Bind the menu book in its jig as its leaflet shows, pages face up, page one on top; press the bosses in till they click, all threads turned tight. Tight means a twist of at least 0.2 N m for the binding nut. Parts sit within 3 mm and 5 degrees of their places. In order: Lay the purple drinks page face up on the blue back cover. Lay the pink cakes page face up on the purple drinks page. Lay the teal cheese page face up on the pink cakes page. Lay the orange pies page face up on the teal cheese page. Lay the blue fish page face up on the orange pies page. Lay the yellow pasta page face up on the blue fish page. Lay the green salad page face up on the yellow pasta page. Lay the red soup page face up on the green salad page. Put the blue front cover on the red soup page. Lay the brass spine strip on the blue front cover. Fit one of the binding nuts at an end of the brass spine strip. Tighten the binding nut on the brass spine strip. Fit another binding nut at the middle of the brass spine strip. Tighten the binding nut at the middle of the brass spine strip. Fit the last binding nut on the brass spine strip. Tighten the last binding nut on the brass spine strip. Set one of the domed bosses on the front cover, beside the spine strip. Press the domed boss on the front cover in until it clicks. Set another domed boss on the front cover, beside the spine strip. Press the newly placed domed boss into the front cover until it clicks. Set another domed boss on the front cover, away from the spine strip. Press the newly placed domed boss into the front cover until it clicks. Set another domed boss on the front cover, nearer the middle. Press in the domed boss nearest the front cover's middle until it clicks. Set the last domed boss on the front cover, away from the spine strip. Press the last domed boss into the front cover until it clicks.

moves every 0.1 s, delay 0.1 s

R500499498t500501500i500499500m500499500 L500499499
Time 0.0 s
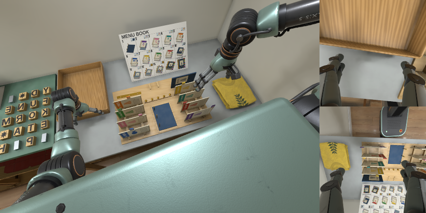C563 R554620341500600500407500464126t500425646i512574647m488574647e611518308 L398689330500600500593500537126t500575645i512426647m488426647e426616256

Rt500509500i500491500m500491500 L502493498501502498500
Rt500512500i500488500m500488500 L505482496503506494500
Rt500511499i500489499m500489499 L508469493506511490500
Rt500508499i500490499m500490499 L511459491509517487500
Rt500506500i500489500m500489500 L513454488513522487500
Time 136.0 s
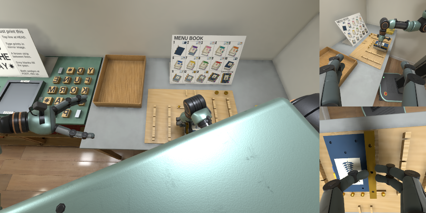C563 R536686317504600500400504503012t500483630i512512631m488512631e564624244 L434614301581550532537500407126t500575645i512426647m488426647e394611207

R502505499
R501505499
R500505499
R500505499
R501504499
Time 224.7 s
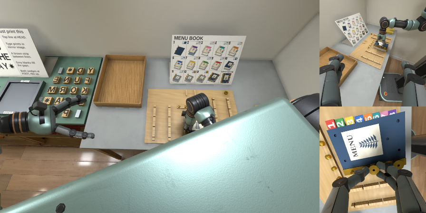C563 R536684318500600499461500408014t500485644i512516646m488515646e568623246 L434614301581550532537500407126t500575645i512426647m488426647e394611207

R501499499500556500500t500520491i500482493m500484494
R501499499500557500500
R501499498500557500500
R501499498500557500500
R501499498500557500500
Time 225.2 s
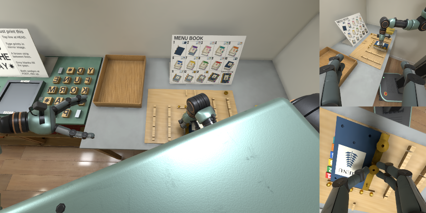C563 R536684318500600500401500488014t500484645i512516646m488514646e569623245 L434614301581550532537500407126t500575645i512426647m488426647e394611207

R500499498500556499500
R500499498500557499500
R500499498500557500500
R499499499501558500500
R499499499500559500500
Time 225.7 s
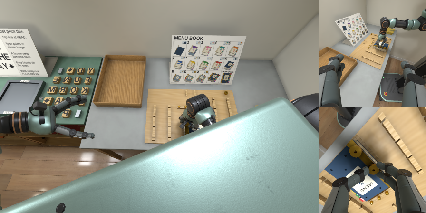C563 R536684317500600500440500580014t500484645i512516646m488514646e568623244 L434614301581550532537500407126t500575645i512426647m488426647e394611207

R499499499500559500500
R499499499500559500500
R499499500501558500500
R499499500501558500500
R499499500500557500500
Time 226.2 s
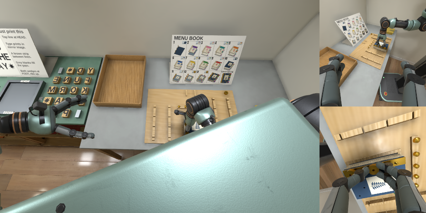C563 R536685317500600500543500590013t500484645i512515646m488514646e567623244 L434614301581550532537500407126t500575645i512426647m488426647e394611207

R499499501500557500500
R499499501500557500500
R500499501501557500500
R500499501501558500500
R500499501500557500500
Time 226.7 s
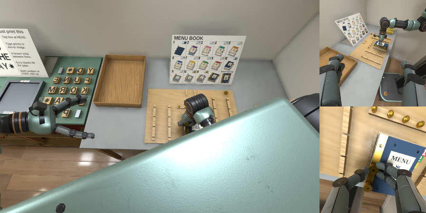C563 R535685318500600500600500507013t500485645i512515646m488514646e566624245 L434614301581550532537500407126t500575645i512426647m488426647e394611207

R500499501500556500500
R501499501500556500500
R501499501501555500500
R501499501501535500500
R501499500500514500500
